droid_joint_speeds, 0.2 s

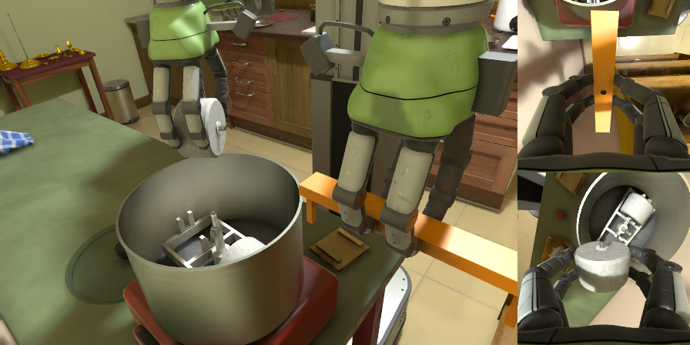R joints -29 14 75 31 104 165 107, 517 45 337, 1 1 -100, 89 45 1, 72, tips 18 -45 147, 18 43 147, -18 43 146, -18 -45 146. L joints 15 16 82 16 117 151 95, 567 331 337, 0 0 -100, -99 13 0, 21, tips 18 18 146, 18 -19 146, -18 -19 146, -18 18 146. Torso joints 817. Base. Camera 801 393 535, -63 -56 -54, -61 78 -10

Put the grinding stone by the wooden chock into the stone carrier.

[0.15, 0.53, -0.62, -0.01, -0.01, 0.01, 0.54, 0.54, 0.000, 0.000, 0.000, 0.000, 0.000, 0.000, 0.000, 0.000, 0.000, 0.000, 0.000, 0.000, 0.00, -0.01, 0.02, 0.00, 0.00, 0.00, 0.00, 0.95, 0.000, 0.000, 0.000, 0.000, 0.000, 0.000, 0.000, 0.000, 0.000, 0.000, 0.000, 0.000, 0.000, 0.000, 0.000, 0.00]
